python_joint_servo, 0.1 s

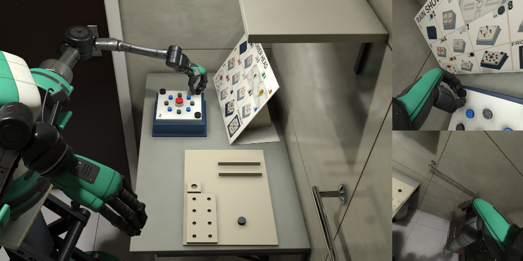R joints 130 49 -63 84 -94 115 -147, 438 -271 547, 0 0 -100, 100 0 0, 96, tips 15 -12 123, 21 106 124, 4 106 125, -13 107 122, -28 104 102. L joints 82 98 -87 91 59 -58 60, 418 660 94, -1 1 -100, -58 -81 0, 20, tips 18 -27 125, 24 -65 126, 6 -59 125, -10 -41 58, -22 -41 53. Torso joints 263. Base. Camera 665 -671 1154, -13 71 -69, 98 19 1
right.servo_j([2.278, 0.863, -1.093, 1.468, -1.648, 2.010, -2.561])
right.gripper.move(0.096)
right.move_thumb(0.015, -0.012, 0.123)
right.move_index(0.021, 0.106, 0.124)
right.move_middle(0.004, 0.106, 0.125)
right.move_ring(-0.013, 0.107, 0.122)
right.move_little(-0.028, 0.104, 0.102)
left.servo_j([1.438, 1.708, -1.514, 1.592, 1.037, -1.006, 1.039])
left.gripper.move(0.020)
left.move_thumb(0.018, -0.027, 0.125)
left.move_index(0.024, -0.065, 0.126)
left.move_middle(0.006, -0.059, 0.125)
left.move_ring(-0.010, -0.041, 0.058)
left.move_little(-0.022, -0.041, 0.053)
torso.move(0.263)
base.move(0.000, 0.000, 0.000)

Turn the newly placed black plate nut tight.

right.servo_j([2.278, 0.864, -1.092, 1.469, -1.647, 2.010, -2.561])
left.servo_j([1.448, 1.699, -1.491, 1.597, 1.029, -1.059, 1.076])
left.gripper.move(0.032)
left.move_thumb(0.017, -0.020, 0.123)
left.move_index(0.024, -0.072, 0.125)
left.move_middle(0.006, -0.070, 0.124)
left.move_ring(-0.010, -0.041, 0.059)
left.move_little(-0.022, -0.040, 0.055)
base.move(0.000, 0.000, -0.001)
